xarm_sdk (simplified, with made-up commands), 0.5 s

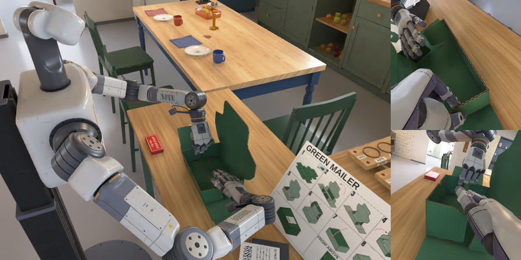R 475 -174 810, -33 43 -84, 18 90 38, 30, tips 55 104 75, 27 144 97, 4 154 102, -18 145 98, -41 123 84. L 485 73 837, -8 14 -99, 3 99 14, 0, tips 15 -37 124, 18 -48 124, 6 -45 62, -10 -42 56, -22 -41 51. Base. Camera 123 -854 1700, 29 74 -60, 93 -38 -2
right.set_servo_cartesian([475.2, -174.5, 809.6, 155.4, -22.3, 178.5])
right.set_gripper_position(263)
right.move_thumb(55.3, 104.0, 74.5)
right.move_index(27.0, 143.8, 97.0)
right.move_middle(4.1, 153.6, 101.9)
right.move_ring(-17.5, 144.9, 97.6)
right.move_little(-40.6, 122.9, 84.3)
left.set_servo_cartesian([484.5, 72.8, 836.8, 172.2, -4.7, 178.7])
left.set_gripper_position(0)
left.move_thumb(14.9, -36.6, 123.7)
left.move_index(17.5, -48.3, 124.5)
left.move_middle(6.3, -45.0, 62.4)
left.move_ring(-10.4, -41.9, 56.1)
left.move_little(-21.8, -41.4, 51.2)
base.move(0.0, 0.0, 0.0)

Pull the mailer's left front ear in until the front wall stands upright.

right.set_servo_cartesian([485.8, -168.4, 792.8, 155.9, -12.8, 178.4])
right.set_gripper_position(262)
right.move_thumb(55.3, 104.1, 74.5)
right.move_index(27.1, 143.8, 97.1)
right.move_middle(3.9, 153.1, 102.8)
right.move_ring(-17.4, 144.6, 97.0)
right.move_little(-42.1, 120.5, 87.0)
left.set_servo_cartesian([491.7, 74.1, 825.8, 172.1, -5.8, 178.7])
left.move_thumb(18.9, -63.5, 111.7)
left.move_index(22.2, -23.7, 110.7)
left.move_middle(6.3, -45.0, 62.3)
left.move_ring(-10.4, -42.9, 56.1)
left.move_little(-21.2, -41.0, 51.6)
base.move(0.0, -0.1, 0.0)
